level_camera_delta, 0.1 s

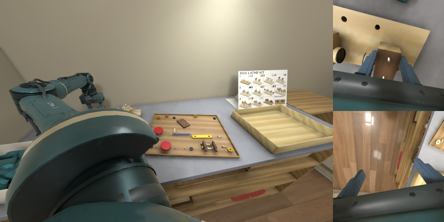R 430 160 75, 0 100 0, -54 0 84, 110. L -430 398 574, -1 100 0, -98 -1 -19, 51. Base. Head 57 34. Camera 494, 0 56 83, 100 0 0

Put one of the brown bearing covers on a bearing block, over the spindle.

R500500500 L500502500501500500490 B500500500
